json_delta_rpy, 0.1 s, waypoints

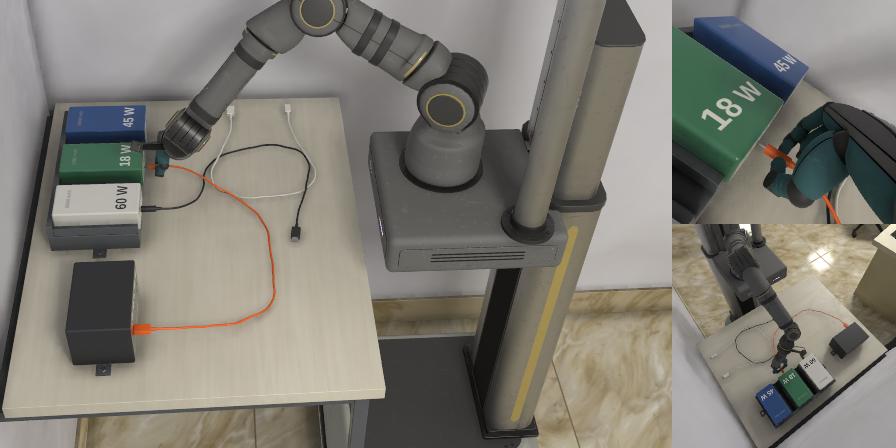R 569 -137 42, 29 0 -96, 2 -100 0, 1, tips 15 28 90, 16 46 91, 6 37 55. Base. Camera 413 1276 1281, -10 -71 -70, -99 9 5

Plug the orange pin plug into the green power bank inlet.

{"arm": {"position": {"x": 6.7, "y": 1.3, "z": 0.1}, "rotation": {"roll": 0.0, "pitch": 0.0, "yaw": -1.0}, "grip": 0.00, "thumb": {"thumb_x": 1.9, "thumb_y": 15.8, "thumb_z": -7.8}, "index": {"index_x": 3.1, "index_y": -15.5, "index_z": -9.3}, "middle": {"middle_x": 0.0, "middle_y": 0.0, "middle_z": 0.4}}, "base": {"forward": 0.6, "left": 0.1, "turn_left": 0.1}}
